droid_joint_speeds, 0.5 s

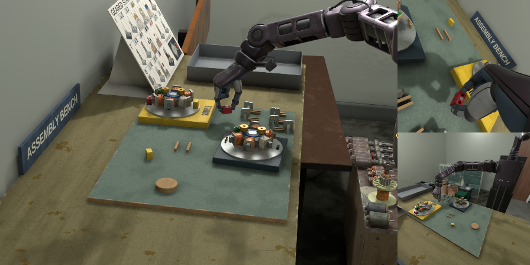R joints 85 70 -108 62 133 -44 -60, 514 -452 49, 0 -1 -100, 85 53 0, 11, tips 13 22 104, 14 55 105, 6 36 55, -8 33 50, -18 33 45. Torso joints 678. Base. Camera 245 1136 734, 19 -88 -43, -97 -22 3

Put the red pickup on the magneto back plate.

[0.06, -0.08, 0.17, 0.43, -0.13, -0.46, -0.45, 1.00, 0.000, 0.000, 0.000, 0.000, 0.000, 0.000, 0.000, 0.002, -0.004, -0.002, 0.002, -0.005, -0.001, 0.003, -0.006, 0.000, 0.000, 0.000, 0.000]
